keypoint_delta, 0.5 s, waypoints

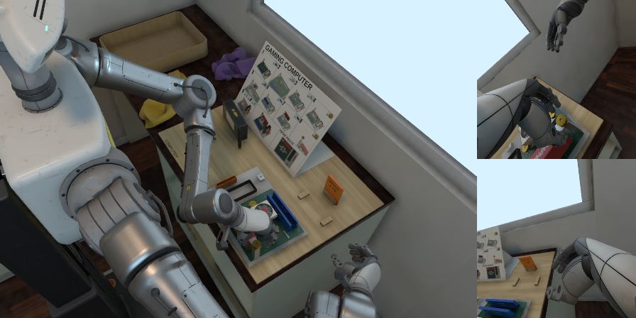R 282 949 413, -29 64 71, 92 0 38, 36, tips 14 24 134, 25 76 135, 6 77 135, -11 78 132. L 53 1003 473, 0 100 1, -99 0 -17, 47, tips 13 -19 134, 25 -85 136, 7 -80 136, -11 -43 71. Base. Camera 1133, 0 79 61, 100 0 0

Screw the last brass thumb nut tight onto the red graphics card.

R500500500t500500500i500500500r500500500 L501504501517501501481501495t501488499i500513499m500508499r500500500 B500500500
